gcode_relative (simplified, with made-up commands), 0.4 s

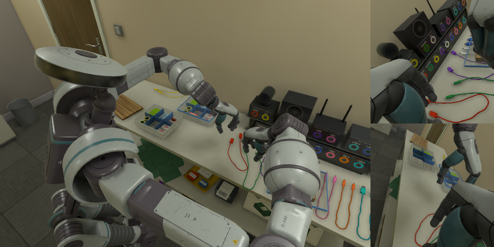R 630 -239 204, 1 0 -100, -1 100 0, 20, tips 22 29 153, 23 86 154, 9 54 93. L 632 -52 203, 0 0 -100, -99 12 0, 36, tips 22 -30 153, 30 -86 154, 6 -86 154. Base. Camera 100 -693 943, 33 68 -65, 88 -47 -5

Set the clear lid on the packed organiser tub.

T1 G91 G1 X0.0 Y0.0 Z0.0 A0.0 B0.0 C0.0 S19.9
T2 G91 G1 X0.0 Y0.0 Z0.0 A0.0 B0.0 C0.0 S36.2
M100 (base) 2.8 0.0 -1.9
